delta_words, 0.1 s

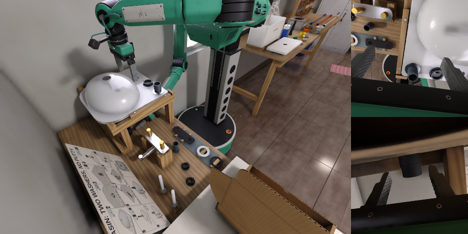R -283 716 668, -69 32 -64, 68 0 -73, 62. L -211 330 600, 0 100 0, -65 0 76, 110. Base. Camera 751, -3 70 71, 100 5 0

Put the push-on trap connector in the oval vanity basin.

R left 17 down 4 near 19 tipaway 0 L right 0 tipaway 0 B500500500
